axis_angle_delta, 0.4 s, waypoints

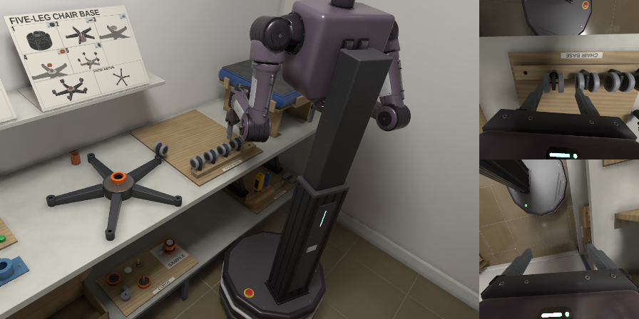R 239 -246 176, 0 0 -100, 96 26 0, 110. L 351 135 116, 0 2 -100, -28 96 2, 65. Base. Camera -845 812 961, 70 -42 -58, -43 -89 13

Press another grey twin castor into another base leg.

right position: 0.0 0.0 0.0
left position: -0.2 -1.5 -0.8; rotation: -0.28 -0.12 0.95 3.2
base: 0.0 0.0 0.0
